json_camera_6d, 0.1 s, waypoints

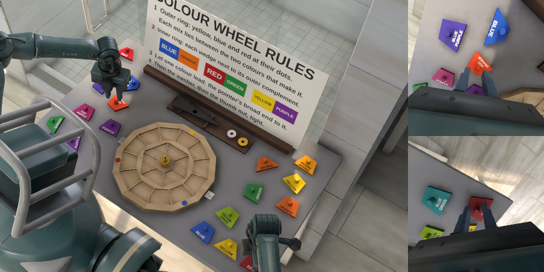R 138 332 1442, -4 56 83, 11 82 -56, 27. L -283 -128 1693, -5 55 83, 96 24 -10, 27. Base. Camera 1401, 4 -55 -83
{"right": {"position": [0.138, 0.332, 1.442], "rotation": [0.994, -0.066, 0.092, 0.107, 0.824, -0.557], "gripper": 0.027}, "left": {"position": [-0.283, -0.128, 1.693], "rotation": [0.259, -0.800, 0.542, 0.965, 0.242, -0.104], "gripper": 0.027}, "base": [0.000, 0.000, 0.000]}

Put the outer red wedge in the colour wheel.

{"right": {"position": [0.137, 0.334, 1.444], "rotation": [0.993, -0.072, 0.091, 0.111, 0.825, -0.555], "gripper": 0.027}, "left": {"position": [-0.283, -0.128, 1.693], "rotation": [0.259, -0.800, 0.542, 0.965, 0.242, -0.104], "gripper": 0.027}, "base": [0.000, 0.000, 0.000]}
